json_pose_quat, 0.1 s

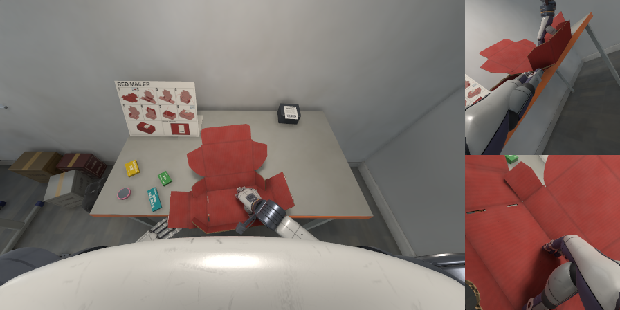R 321 -53 795, 2 1 -100, 86 51 2, 96, tips 15 -12 123, 21 104 125, 4 106 125, -13 107 121, -28 104 103. L 184 269 757, 30 -34 -89, -58 67 -45, 29, tips 56 -104 75, 27 -142 98, 5 -152 103, -18 -145 97, -40 -123 85. Base. Head 0 56. Camera 116 0 1496, 56 0 -83, 0 -100 0
{"right": {"position": [0.321, -0.053, 0.795], "rotation": [0.006, 0.493, 0.870, 0.008], "gripper": 0.096, "thumb": [0.015, -0.012, 0.123], "index": [0.021, 0.104, 0.125], "middle": [0.004, 0.106, 0.125], "ring": [-0.013, 0.107, 0.121], "little": [-0.028, 0.104, 0.103]}, "left": {"position": [0.184, 0.269, 0.757], "rotation": [0.085, -0.340, 0.911, -0.217], "gripper": 0.029, "thumb": [0.056, -0.104, 0.075], "index": [0.027, -0.142, 0.098], "middle": [0.005, -0.152, 0.103], "ring": [-0.018, -0.145, 0.097], "little": [-0.040, -0.123, 0.085]}, "base": [0.000, 0.000, 0.000], "head": [0.000, 0.976]}

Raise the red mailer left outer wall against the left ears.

{"right": {"position": [0.319, -0.056, 0.781], "rotation": [-0.013, 0.493, 0.870, -0.021], "index": [0.022, 0.106, 0.125], "middle": [0.004, 0.105, 0.127], "little": [-0.028, 0.105, 0.102]}, "left": {"position": [0.213, 0.259, 0.787], "rotation": [0.061, -0.277, 0.938, -0.197], "gripper": 0.030, "index": [0.027, -0.143, 0.097], "middle": [0.004, -0.154, 0.102]}, "head": [-0.002, 0.976]}
